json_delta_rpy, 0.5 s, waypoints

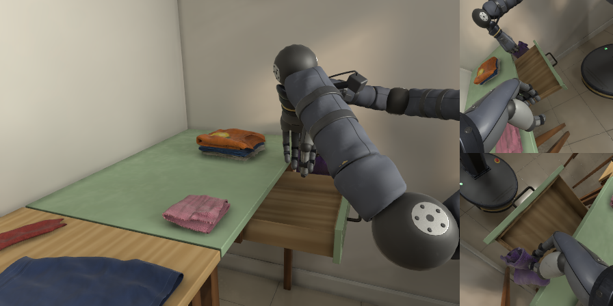R 569 -276 842, 5 -50 -86, -9 86 -51, 3, tips 17 35 125, 21 53 126, 9 53 127, -13 47 122, -27 49 109. L 521 173 952, -1 17 -99, -6 98 17, 30, tips 15 -24 125, 21 -69 125, 4 -69 125, -12 -70 121, -28 -71 110. Base. Camera 404 823 1201, 38 -87 -31, -92 -39 -4

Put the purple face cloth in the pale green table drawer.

{"right": {"position": {"x": 1.4, "y": 101.2, "z": -83.9}, "rotation": {"roll": -8.3, "pitch": -1.0, "yaw": -1.7}, "grip": 0.00, "thumb": {"thumb_x": 4.3, "thumb_y": 44.3, "thumb_z": -24.3}, "index": {"index_x": -2.2, "index_y": -25.8, "index_z": -13.0}, "middle": {"middle_x": -3.7, "middle_y": -14.4, "middle_z": -8.1}, "ring": {"ring_x": 0.2, "ring_y": -0.2, "ring_z": 0.5}, "little": {"little_x": 0.0, "little_y": -0.1, "little_z": 0.0}}, "left": {"position": {"x": -0.2, "y": -0.2, "z": 0.1}, "grip": 0.30, "thumb": {"thumb_x": 0.1, "thumb_y": 0.0, "thumb_z": 0.0}, "middle": {"middle_x": 0.0, "middle_y": 0.5, "middle_z": 0.1}, "ring": {"ring_x": 0.0, "ring_y": -0.1, "ring_z": 0.0}, "little": {"little_x": -0.1, "little_y": 0.3, "little_z": 0.0}}, "base": {"forward": 0.2, "left": 0.0, "turn_left": 0.0}}
